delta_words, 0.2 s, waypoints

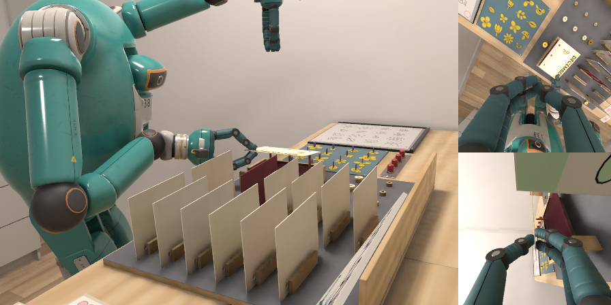R 38 274 1024, 99 12 8, -10 99 -13, 0, tips 0 -7 145, 12 7 146, -12 7 146. L 106 38 1136, 0 100 0, 3 0 -100, 0, tips 0 5 145, 12 -3 146, -12 -3 146. Base. Camera 375, -1 26 97, 100 5 0

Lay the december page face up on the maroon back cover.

R right 3 down 5 away 1 tipnear 5 tipleft 3 open 1t500511495i500492496m500492497 L right 0t500499499i500501500m500501500 B500499500
